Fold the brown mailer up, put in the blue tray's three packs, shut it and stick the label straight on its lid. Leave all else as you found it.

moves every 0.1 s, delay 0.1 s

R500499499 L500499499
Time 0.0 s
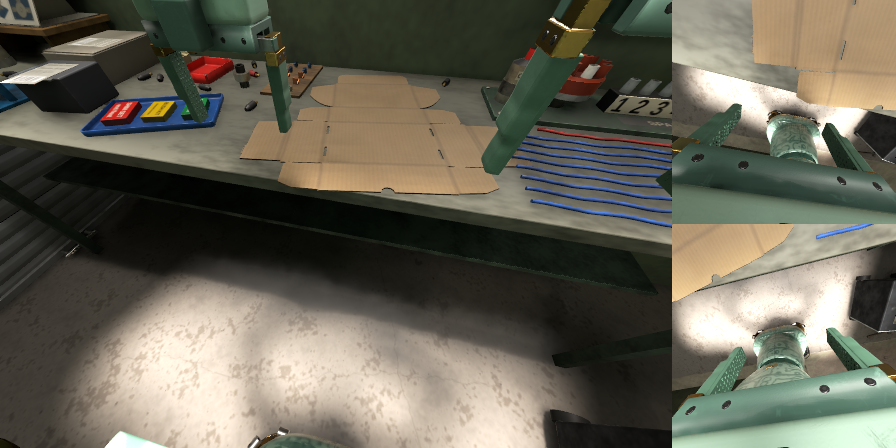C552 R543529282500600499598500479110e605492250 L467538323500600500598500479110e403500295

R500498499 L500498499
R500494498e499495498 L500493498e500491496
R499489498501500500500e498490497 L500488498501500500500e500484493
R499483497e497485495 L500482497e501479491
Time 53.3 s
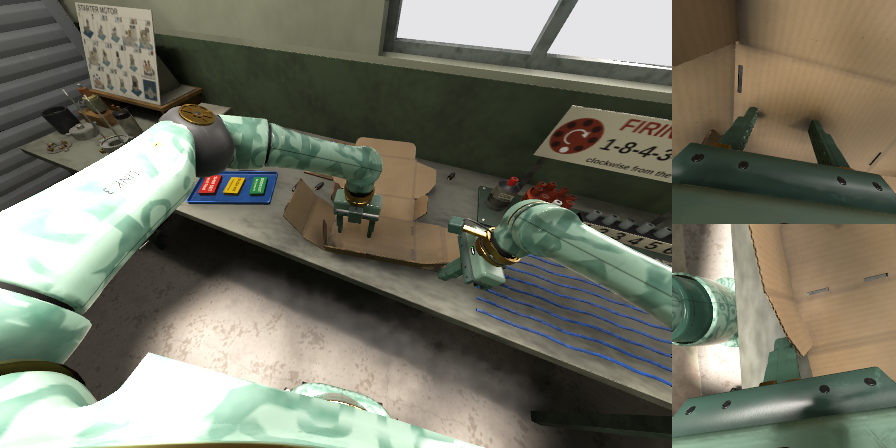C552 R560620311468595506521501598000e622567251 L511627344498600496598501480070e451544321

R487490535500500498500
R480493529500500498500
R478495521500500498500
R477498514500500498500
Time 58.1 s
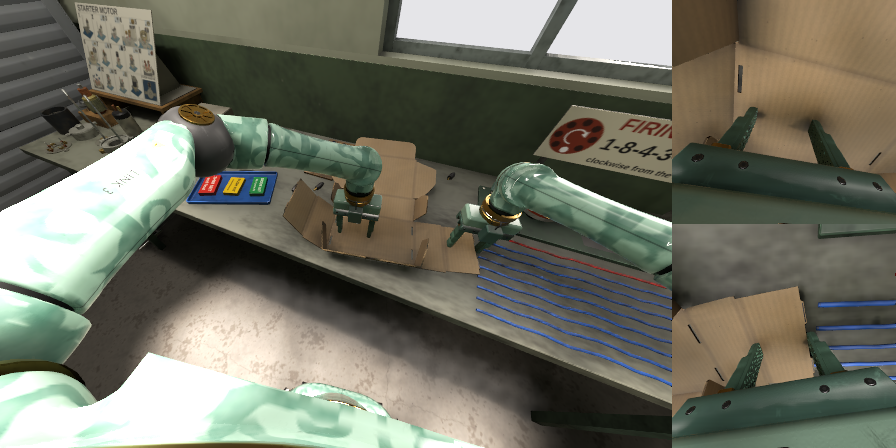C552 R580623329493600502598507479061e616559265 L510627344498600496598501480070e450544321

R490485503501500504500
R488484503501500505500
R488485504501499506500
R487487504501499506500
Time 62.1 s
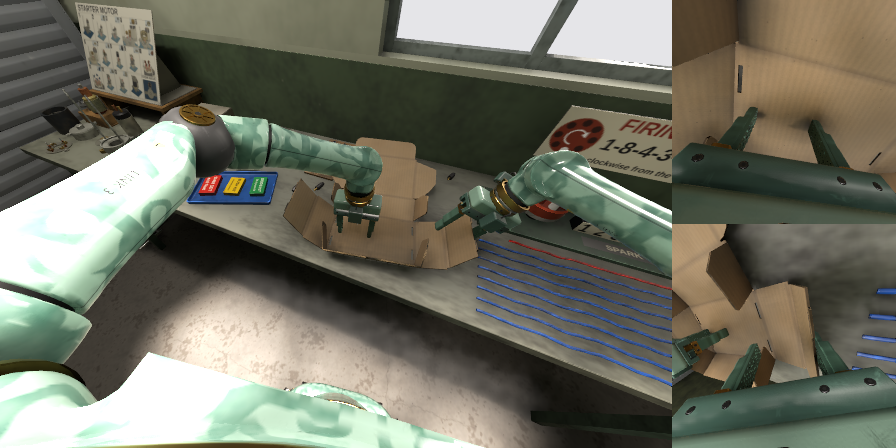C552 R566611332457590509588544481067e618558262 L511628344498600496598501480070e451544321

R479470506
R475476507500500501490
R472483508
R469488508501500502490
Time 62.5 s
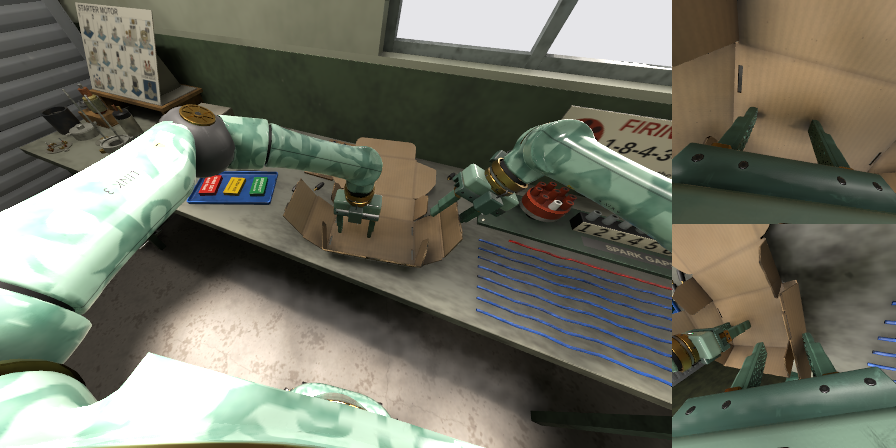C552 R557599334457590509588544481050e615553268 L511628344498600496598501480070e451544321

R467494508501500503500
R467498508501500503494
R469502508500500503500
R475503507
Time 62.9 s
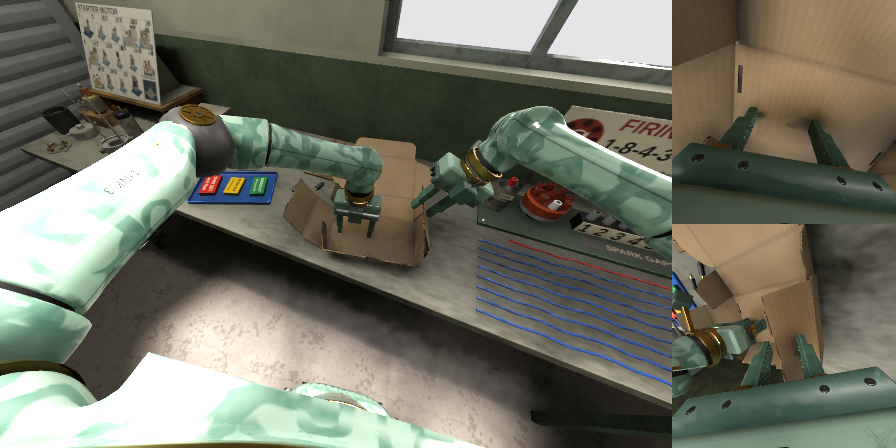C552 R543596337454588510586547482034e609554274 L511628344498600496598501480070e451544321

R501498501499500495500
R527492496498500488500
R542491493497500486500
R545495492497500488500
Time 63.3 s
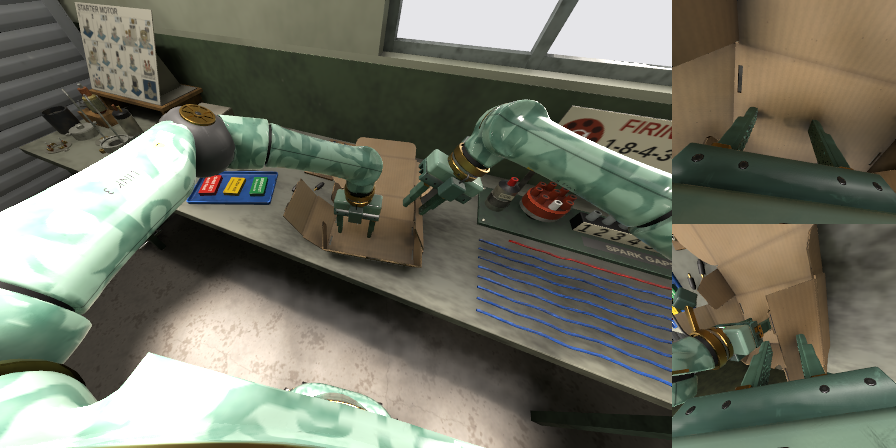C552 R546595336463593508591538481034e610549275 L511628344498600496598501480070e451544321

R547500491497500490500
R544502492498499492505
R527490497499495495500
R508476503500490497513
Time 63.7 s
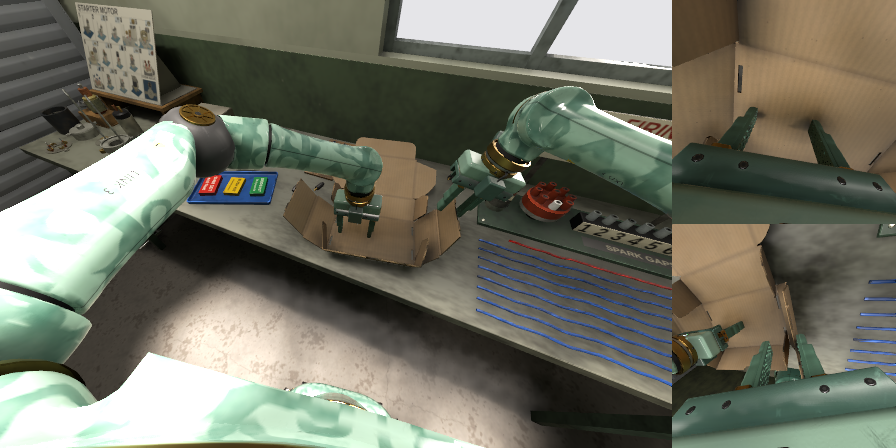C552 R564594333476597505595525482039e615545269 L511628344498600496598501480070e451544321

R496480510502480496500
R493492513503471495513
R492499514503468494500
R492500515503467494513
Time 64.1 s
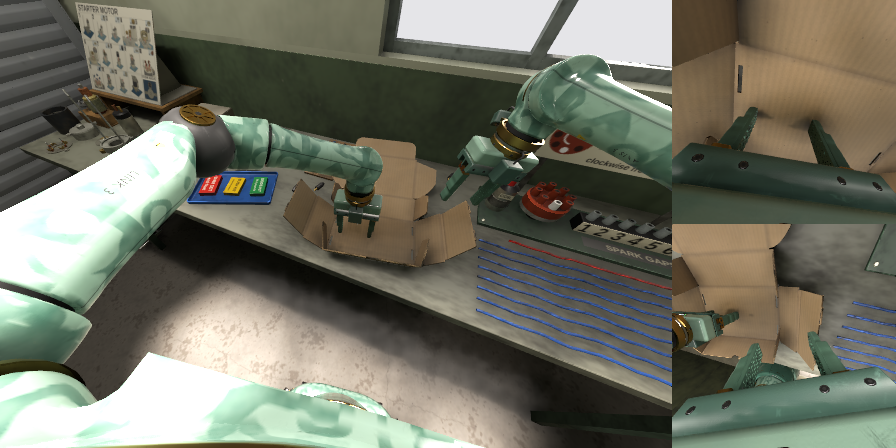C552 R563587336480598501597519515064e609542276 L511628344498600496598501480070e451544321

R492500515503468494500
R492500515503468494512
R492503514503468494500
R493508514503467495510
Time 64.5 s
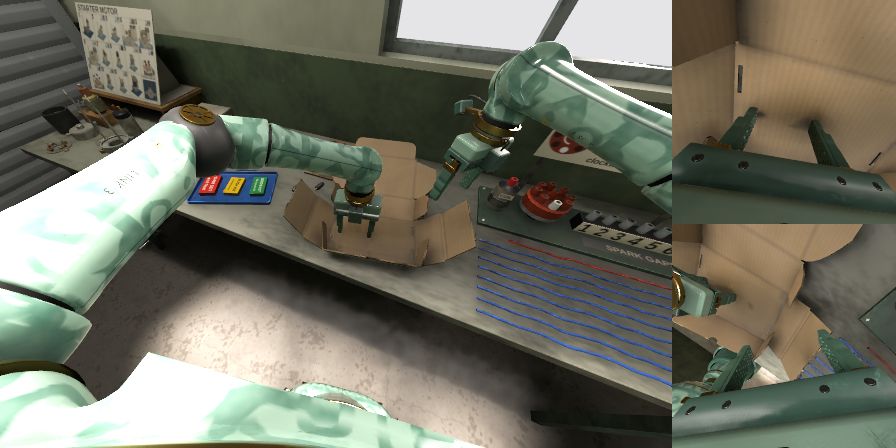C552 R559587342489599499580510559089e600543283 L511628344498600496598501480070e451544321

R493519514504467495500
R494530514504467494510
R494539513504468494500
R495541512503470495500
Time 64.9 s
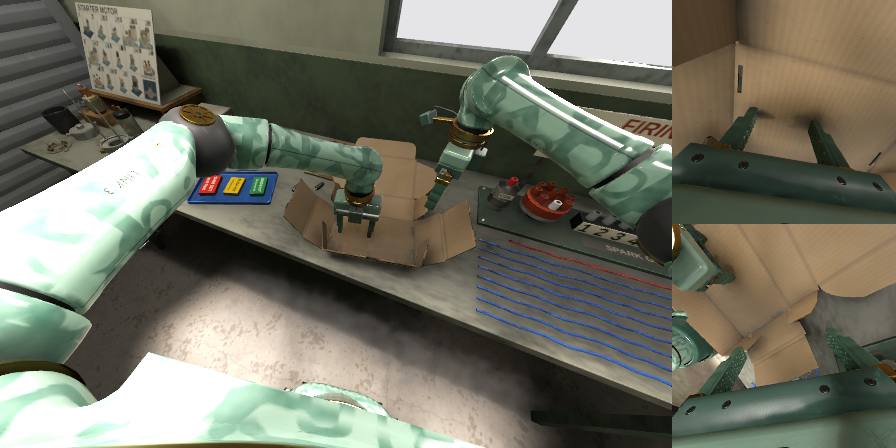C552 R557596348497600500543501590109e593551286 L511628344498600496598501480070e451544321

R497527508502481497500
R499511504
R500502502501499500500
hold
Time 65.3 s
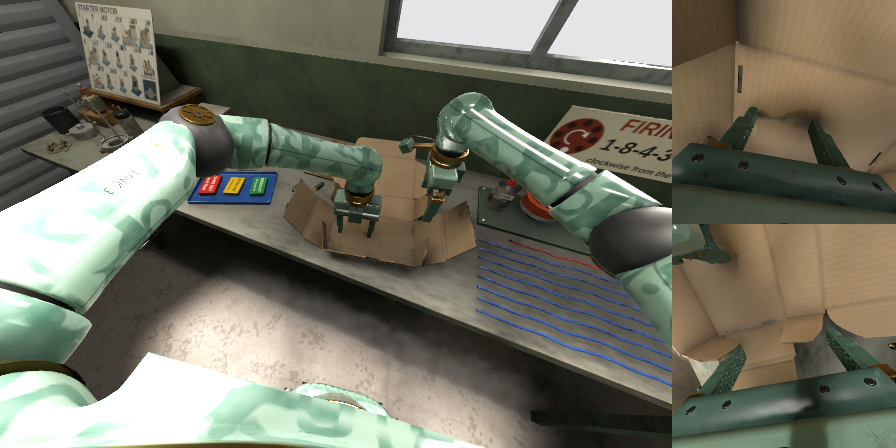C552 R555605350500600503521497598109e590556286 L511628344498600496598501480070e451544321

hold
R503511501500502500500
R505519501499503500500
R504518501497502500500
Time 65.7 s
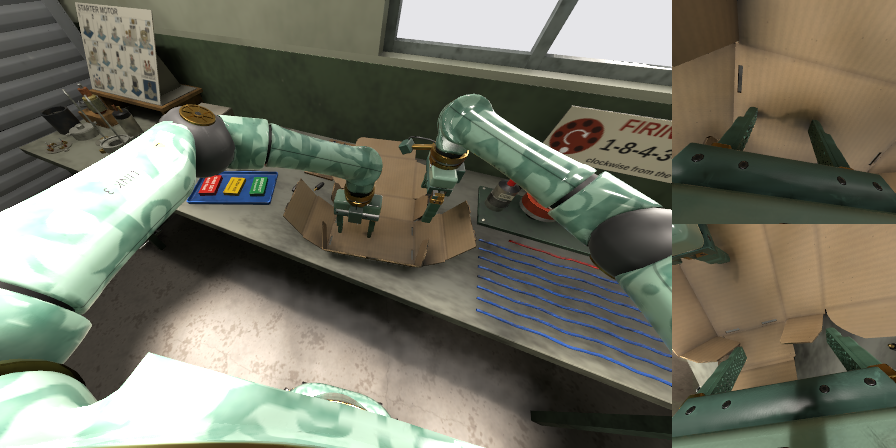C552 R556608350500600503523497597109e590558286 L511628344498600496598501480070e451544321

R501510500496500501500
R499501495496500501500
R497494489496500501500
R497492484494500501500
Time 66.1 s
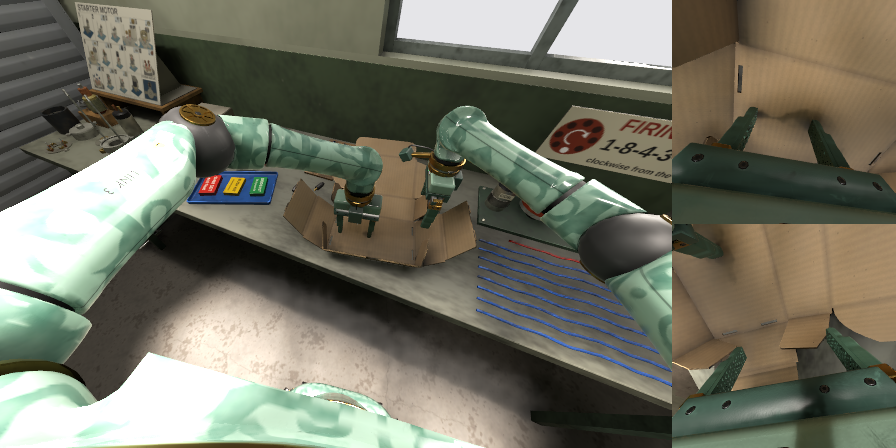C552 R556610349500600498523502597109e590558286 L511628344498600496598501480070e451544321

R496492483492500502500
R496494483492500502500
R496496482494500502500
R496499481496500501500
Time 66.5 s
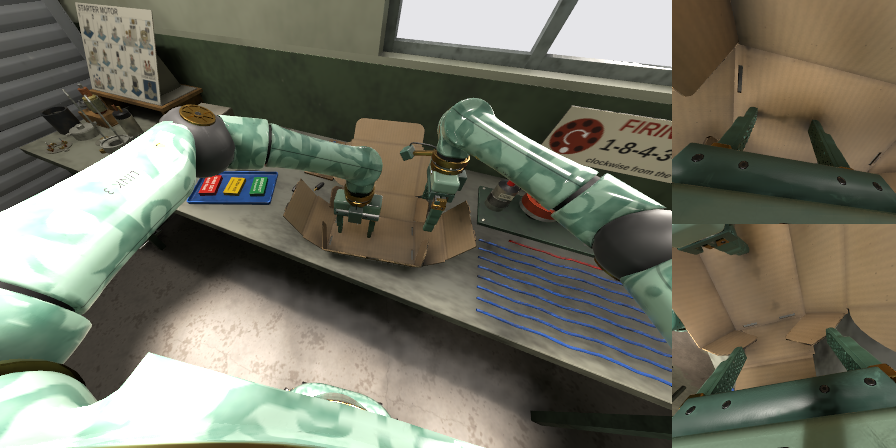C552 R554606340497599489523512597109e593556285 L511628344498600496598501480070e451544321

R496502482
R496505482500500500500
R497508483503500500500
R498509490505500499500
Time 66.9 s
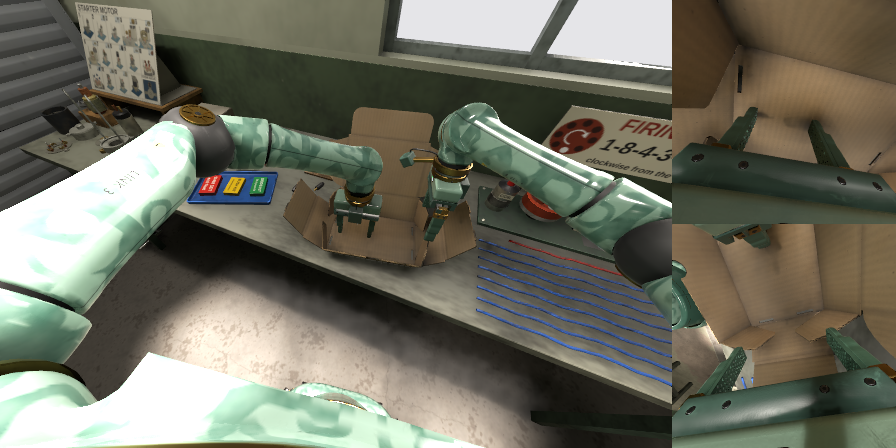C552 R553607333497600491523509597109e598557281 L511628344498600496598501480070e451544321

R500509497505500499500
R499507501
R499506502498499500484
R498507503497499500500
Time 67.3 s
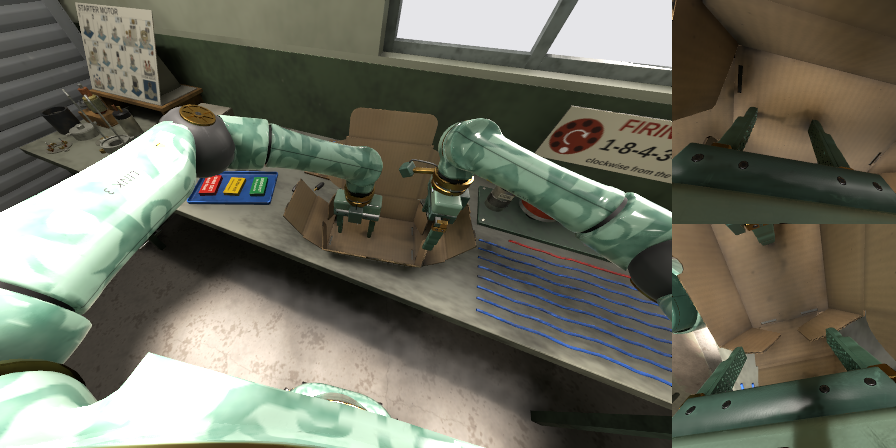C552 R552608332499600496523504597093e600559280 L511628345498600496598501480070e451544321

R498507504497499500484
R499508504
R499508503498499501487
R498510503498498501500
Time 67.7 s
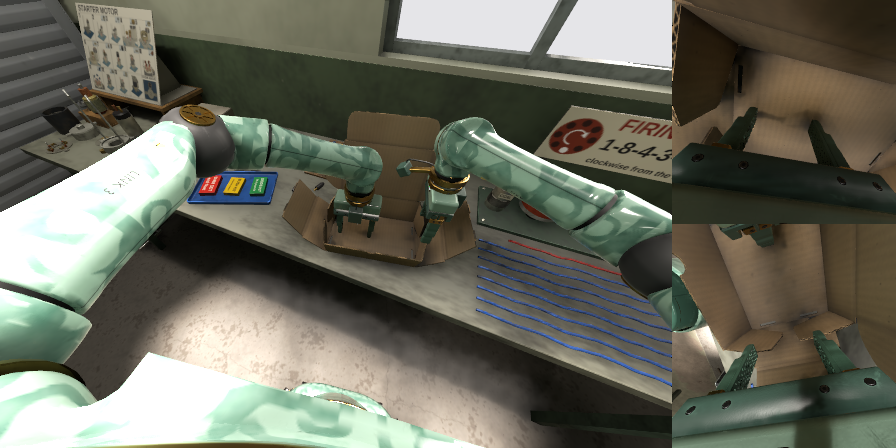C552 R552609333499600495523505597064e598559281 L511628345499600496598501480070e451544321

R499510503499498500487
R500510503
R500507502
hold
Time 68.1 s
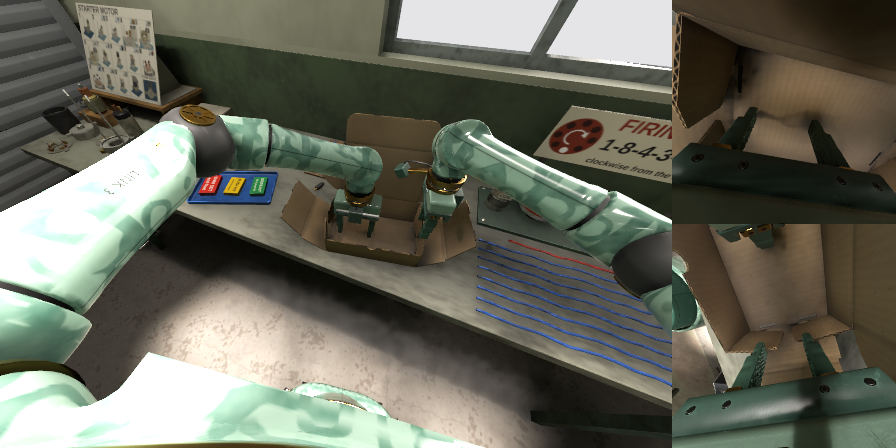C552 R551610334499600494521506598049e597560282 L511628345499600496598501480070e451544321

hold
L499491499
L497470499498501499482
L493452500499500499500
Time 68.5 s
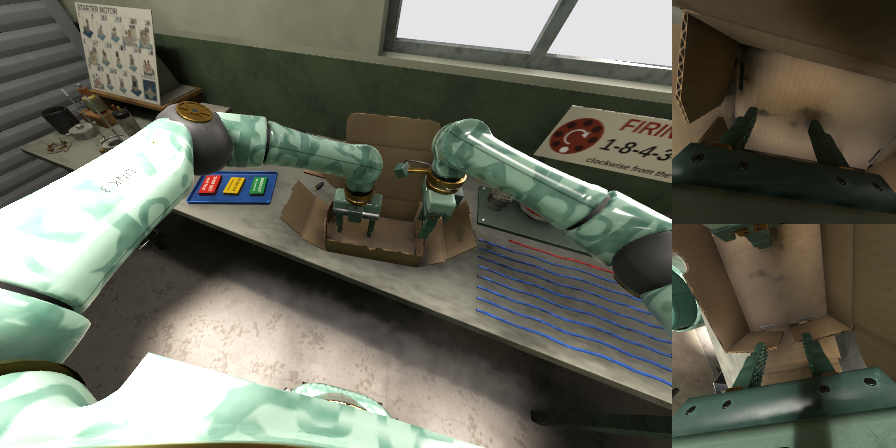C552 R551610334499600494521506598049e597559281 L510619344499600495598500479054e449540321

L486448498500500500460e479461500
L479451498500500499473
L471455500500500497486
L462468507501499493500
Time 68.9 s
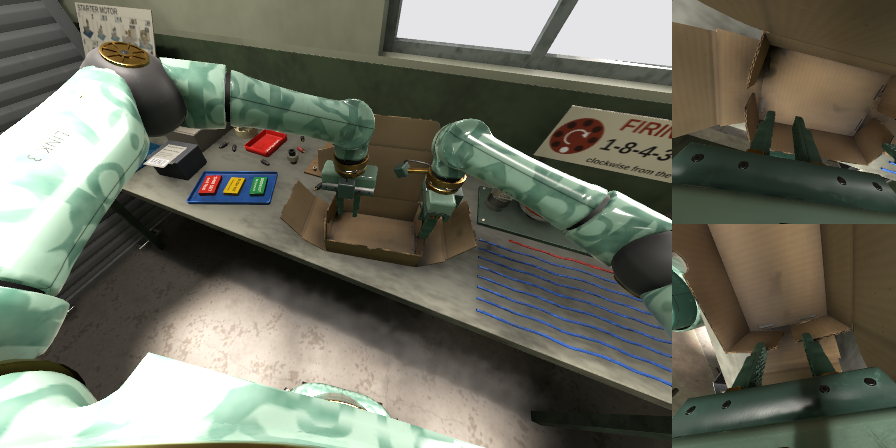C552 R551610334499600494521506598049e597559281 L502601343502600496598498479014e436525321

L456482513502499488495
L451492518503499485500
L448497521504498483491
L448498522504498482500
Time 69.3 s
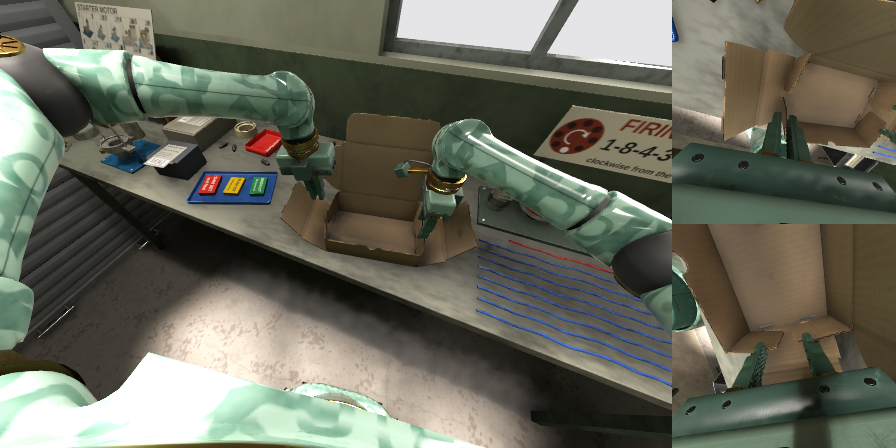C552 R551610334499600494521506598049e597559281 L481596350522597502596478480000e408528314

L449499522504498483500
L453505524504498488500
L461514523502499493500
L488530516501500497500
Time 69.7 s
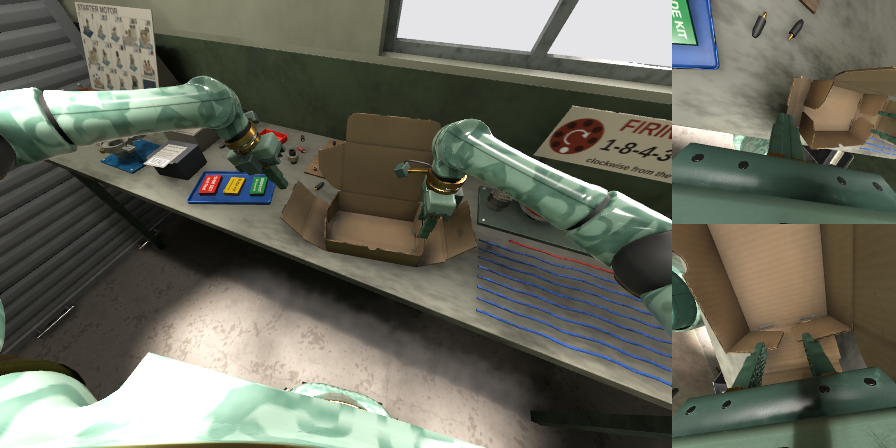C552 R551610334499600494521506598049e597559281 L461599360541591507590461481000e390536304

L516538507e514514511
L538517498501499498500e519504514
L549490492502498496510e516494511
L545480490503498497507e514490509
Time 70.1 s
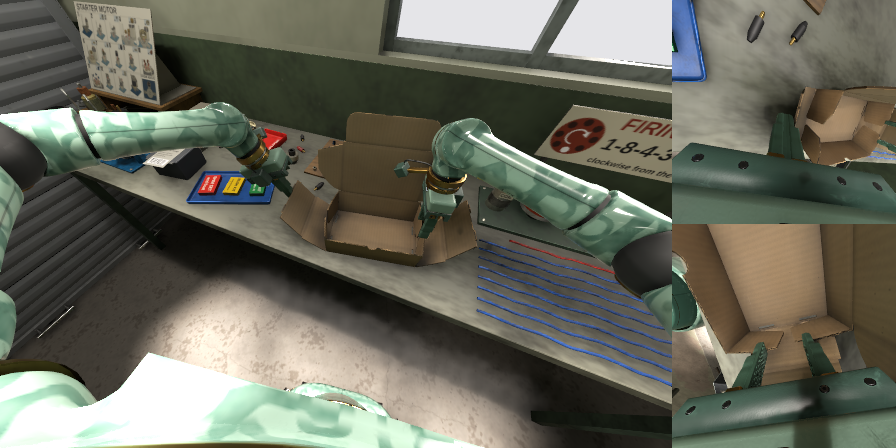C552 R551610334499600494521506598049e597559281 L474604359544589509589458481000e396539309

L536487491503499499520e516492510
R500509501500500500500 L530494494503499500500e514494508
R499510501501500500493 L527500494504499500526e515495508
R498512501501500500500 L524503495504498501500e513497507
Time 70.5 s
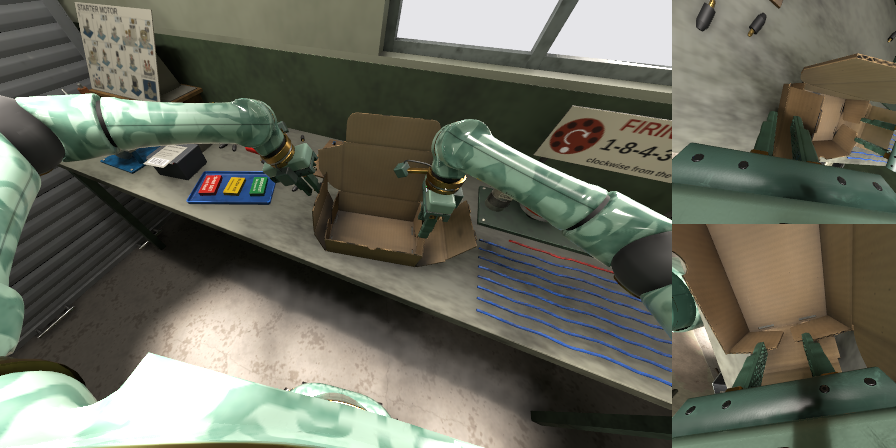C552 R551610334499600496521504598048e597560281 L487601356544589515589459481038e403536313

R498513501501500500488 L520506496504498501517e514499507
R499512501501500500500 L516509497504498502500
R499511500502500500495 L515509497505499502510
L512511498505499503500
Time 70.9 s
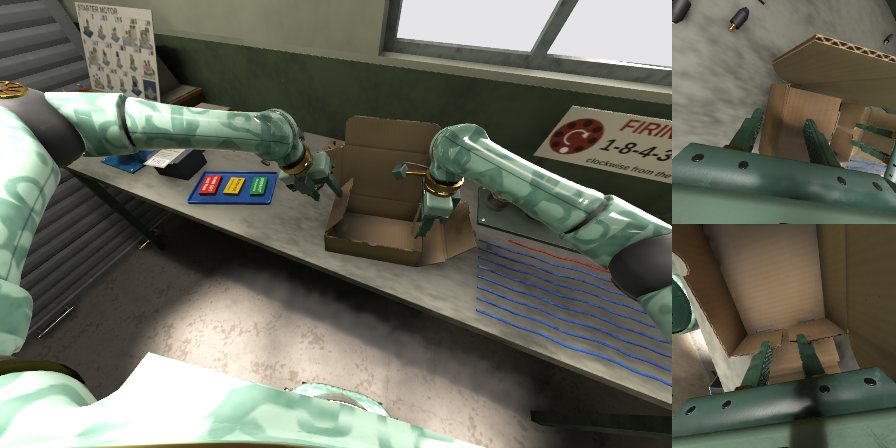C552 R551612335499600499521501598028e597561281 L495604354541588522591463481064e408535315

R500509500500500500500 L509512498505499505505
L504512499506498507500
L502513500506499508506
L505514500506499508500
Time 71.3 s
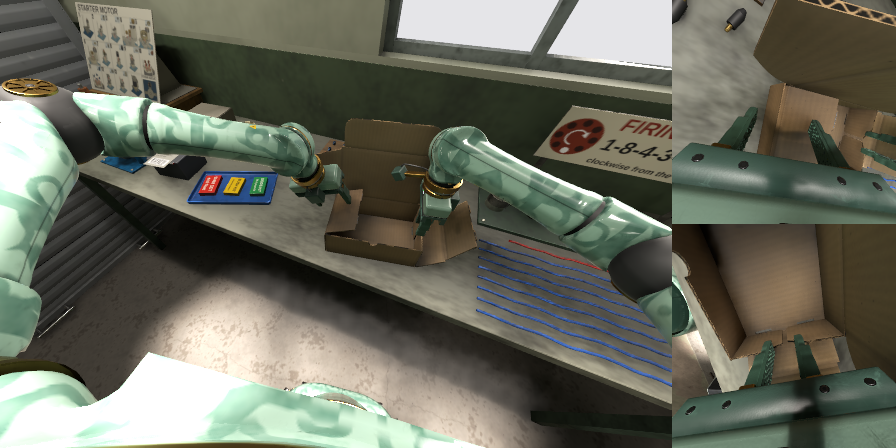C552 R550612335500600500521501598028e597561281 L497608354533589531594472480075e414535317

L510513500506499509491
L509512500506499509500
L504512500506499509491
L500513500506500509500
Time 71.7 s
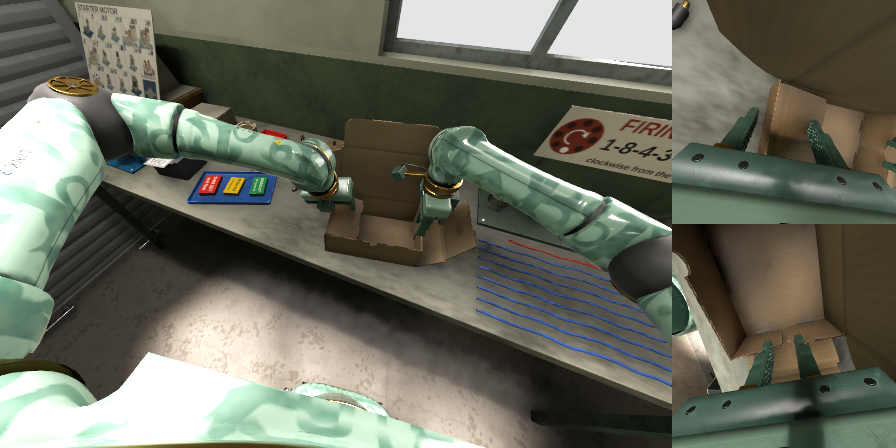C552 R550612335499600500521501598028e597561281 L500613354522589540597486480058e423536320

L499512501507500509491
L499512501506500508500
L498513500506500506493
L498513501505500503500
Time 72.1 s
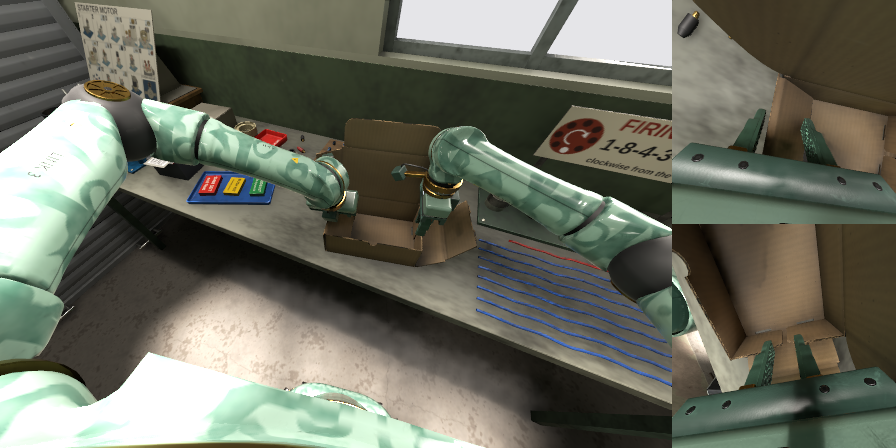C552 R550612335499600500521500598028e597561281 L500618354512587548598498479042e429538321

L498513501504500501496
L499512501
L499511501501500500500
L497507501
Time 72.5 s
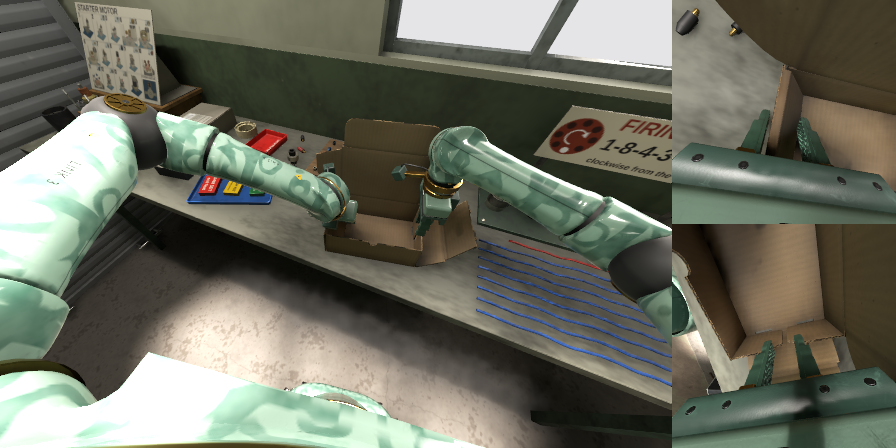C552 R550612335499600500521500598028e597561281 L499623354512585552598500479038e430542321

L494502502500500500486
L493500503499500498500
R501509499 L492499504499500496490e487497498
L492499504500499498490
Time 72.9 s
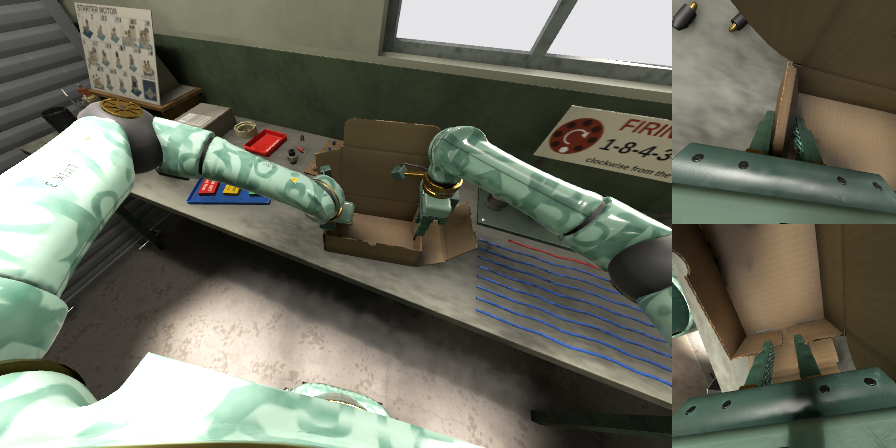C552 R550612335499600500521500598028e597561281 L497623354515585551598495479020e426542320

L496500502500499500490
L498500502500500501491
L499500502500500501493
hold
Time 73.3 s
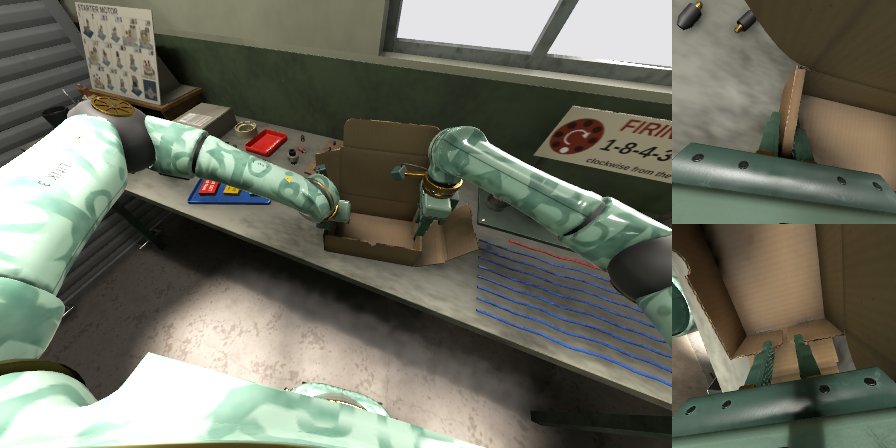C552 R550612335499600500521501598028e597561281 L497623354515585551598495479011e426541320

hold
hold
L499505501500500499505
L499509501
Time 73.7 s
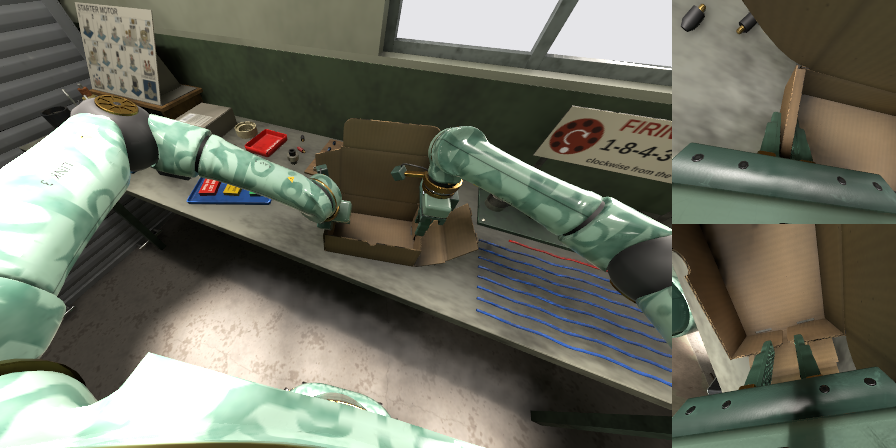C552 R550612335499600500521500598028e597561281 L496623354513585551598497480010e427541321

L499513501500500499500
L498515501
L499516501499500500500
L499517501499500501500
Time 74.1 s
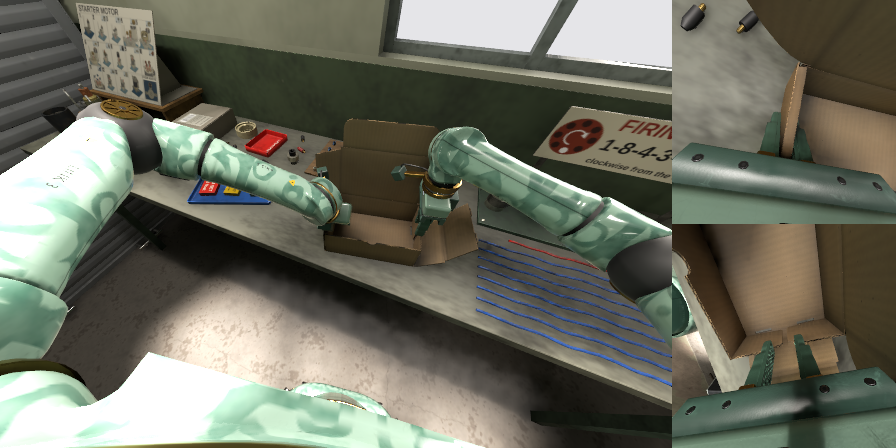C552 R550612335499600500521500598028e597562281 L497624355512584553598498480010e427543321

L498518501499500502500
L498519501
hold
R502506498 L498517501
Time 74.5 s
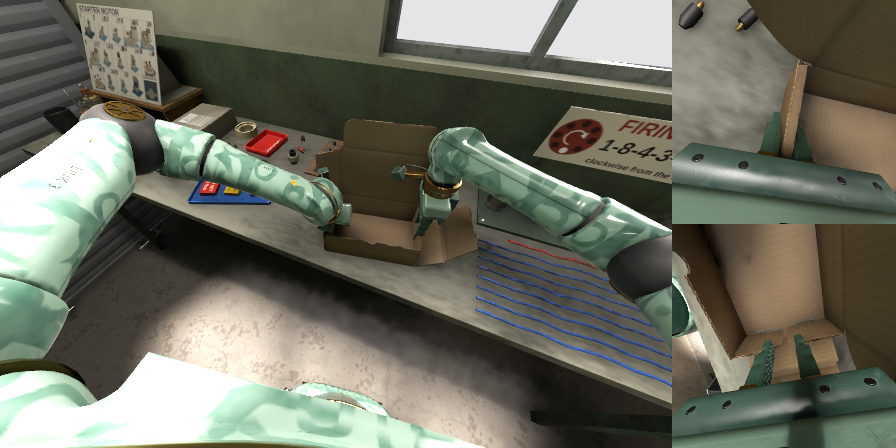C552 R550612335499600500521500598028e597562281 L496625355512585552598499480010e427543321

R501489492499501500500 L499512501
R501472486499504501500 L498507501
R506468489499512504497 L499506502
R512476495498521506494e517488491
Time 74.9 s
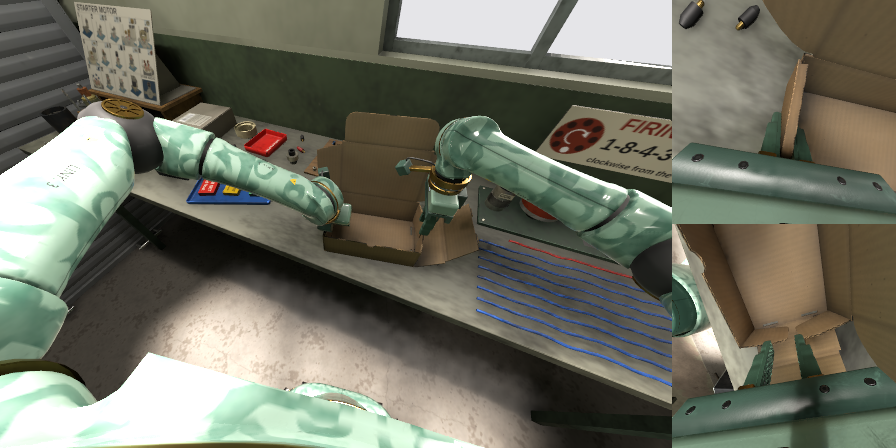C552 R551603330497600499529502596027e602555279 L496625354511585551598500480009e427542321

R518485500498527508500 L500505502
R521491502498530509500
R522492503498532510500
R522492503498533510494
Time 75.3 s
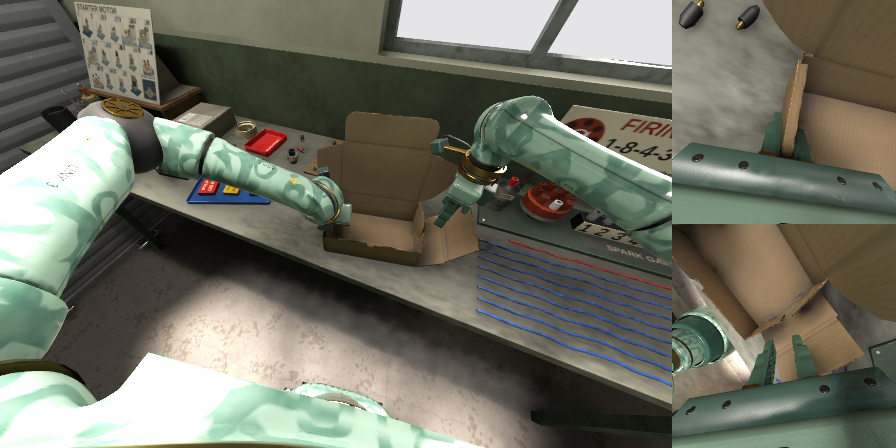C552 R559598330484599500566510574024e610553273 L496624354511585551598500480009e427542320

R522493504498532509500
R522494504498532509500
R522493504498532510500
R523493504498532510494
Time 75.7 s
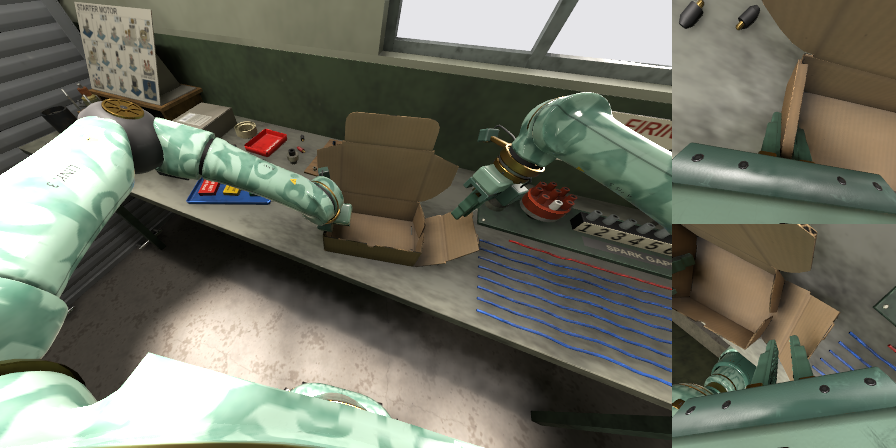C552 R570594332471595509592525529012e618552265 L496625354511586551598500480009e427542321

R523493505498531509500
R523494505499530509488
R525500503499527508500
R525505501499522507500
